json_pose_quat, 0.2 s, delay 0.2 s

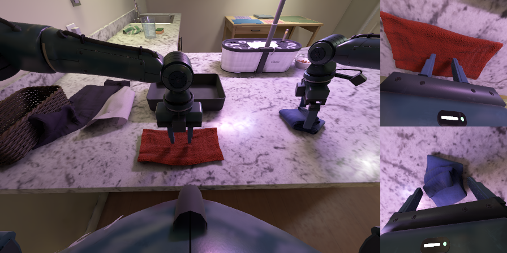R 499 -405 952, -10 -23 -97, -92 38 1, 110. L 388 28 948, 0 1 -100, 2 -100 -1, 40. Base. Head 0 46. Camera 110 0 1286, 70 0 -72, 0 -100 0
{"right": {"position": [0.499, -0.405, 0.952], "rotation": [0.106, 0.552, -0.825, 0.067], "gripper": 0.110}, "left": {"position": [0.388, 0.028, 0.948], "rotation": [0.004, -1.000, -0.011, -0.001], "gripper": 0.040}, "base": [0.000, 0.000, 0.000], "head": [0.001, 0.798]}

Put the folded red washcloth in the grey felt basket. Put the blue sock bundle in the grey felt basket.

{"right": {"position": [0.498, -0.406, 0.947], "rotation": [0.105, 0.552, -0.825, 0.067]}, "left": {"position": [0.387, 0.027, 0.946], "rotation": [0.004, -1.000, -0.013, -0.002]}}
